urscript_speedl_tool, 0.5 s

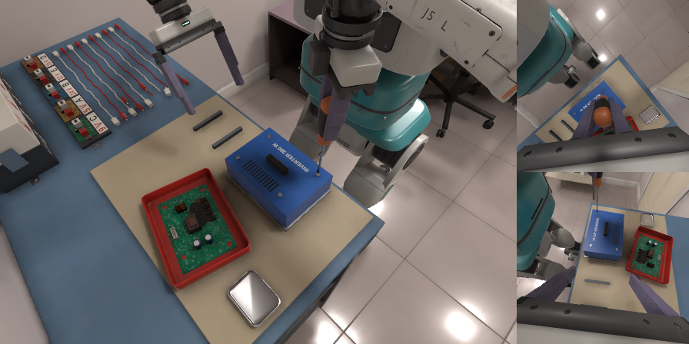R -120 442 527, 34 87 -37, -74 0 -67, 127. L 103 382 360, 0 100 0, 16 0 -99, 29. Base. Camera 614, -4 82 57, 100 5 0

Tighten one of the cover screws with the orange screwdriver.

speedl(in_tool([0.000, 0.000, 0.000, 0.00, 0.00, 0.00]), a=5) # right
rq_move(1) # right
speedl(in_tool([-0.001, 0.000, -0.002, -0.01, 0.00, -2.02]), a=5) # left
rq_move(255) # left
set_base([0.000, 0.000, 0.000])
